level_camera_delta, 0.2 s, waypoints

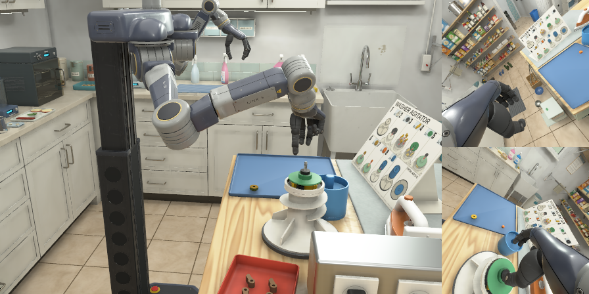R 214 368 1039, 0 100 0, 46 0 89, 68, tips 15 7 124, 23 88 125, 6 91 125, -10 41 66, -21 39 60. L 69 229 1782, 0 100 0, -99 0 11, 40, tips 15 -19 124, 21 -74 125, 4 -75 125, -12 -75 122, -27 -77 109. Base. Camera 635, 0 34 94, 100 0 0

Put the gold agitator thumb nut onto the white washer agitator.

R483535546500479500477t500512500i500488500m500488500r500500500l500500500 L500500500500500500501t500500500i500501500m500499500r500500500l500500500 B500500500
